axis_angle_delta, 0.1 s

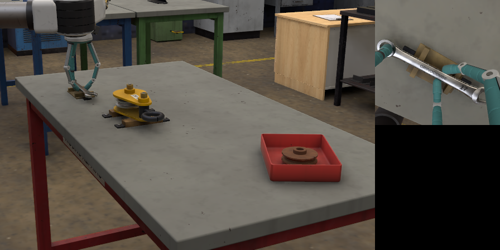R 490 28 25, 0 0 -100, 14 -99 0, 65, tips 0 -87 200, 14 8 199, -12 6 199. Base. Camera 199 -1844 516, 31 90 -31, 95 -32 1

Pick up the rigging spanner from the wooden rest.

position: 0.0 -0.1 1.9; rotation: 0.03 0.03 1.00 2.0; gripper: 5.1; thumb: 0.0 0.5 0.1; index: -1.0 -0.5 -0.3; middle: 1.0 -0.3 -0.3
